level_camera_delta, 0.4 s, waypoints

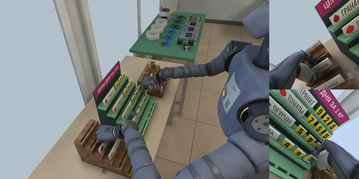R 44 803 921, -6 99 15, -93 -11 34, 1, tips 15 38 124, 24 53 126, 7 54 125, -10 43 56, -22 42 51. L -177 776 541, -22 97 9, 91 24 -35, 19, tips 15 -30 125, 23 -63 126, 7 -63 125, -10 -40 66, -22 -39 59. Base. Camera 1729, -3 64 76, 100 4 0

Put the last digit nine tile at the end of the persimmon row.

R499503501501506498499t502520491i498489496m499491495r500500500l501499500 L500500500500500500501t500500499i500500500m500500500r500500500l500500500 B500500500
